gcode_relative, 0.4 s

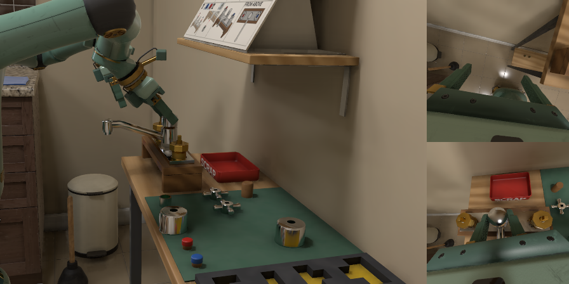R 548 -49 140, 66 11 -75, 18 -98 1, 40. L 473 308 120, 34 0 -94, 0 -100 0, 110. Base. Camera 298 -1183 385, 30 92 -25, 95 -30 4

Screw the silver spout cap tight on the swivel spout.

T1 G91 G1 X1.4 Y1.9 Z0.0 A0.0 B-0.2 C-51.4 S29.7
